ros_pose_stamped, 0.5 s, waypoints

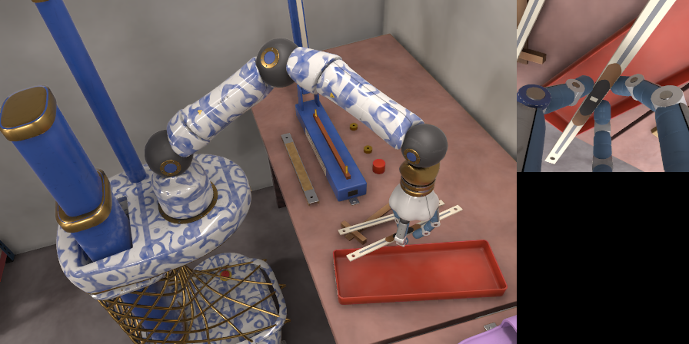R 491 -340 890, 0 0 -100, 10 -99 0, 20, tips 0 -19 147, 15 9 146, -15 8 146. Camera 130 -788 1662, 11 70 -71, 94 -30 -15
pose: {position: {x: 0.4908, y: -0.3399, z: 0.8903}, orientation: {x: -0.999, y: -0.052, z: 0.002, w: 0.001}}
gripper: {position: 0.0196}
thumb: {thumb_x: 0.0000, thumb_y: -0.0187, thumb_z: 0.1468}
index: {index_x: 0.0149, index_y: 0.0086, index_z: 0.1463}
middle: {middle_x: -0.0154, middle_y: 0.0082, middle_z: 0.1460}

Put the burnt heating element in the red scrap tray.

pose: {position: {x: 0.4899, y: -0.3901, z: 0.8497}, orientation: {x: -0.994, y: 0.110, z: -0.001, w: 0.000}}
gripper: {position: 0.0045}
thumb: {thumb_x: 0.0000, thumb_y: -0.0126, thumb_z: 0.1443}
index: {index_x: 0.0127, index_y: 0.0040, index_z: 0.1449}
middle: {middle_x: -0.0131, middle_y: 0.0045, middle_z: 0.1447}
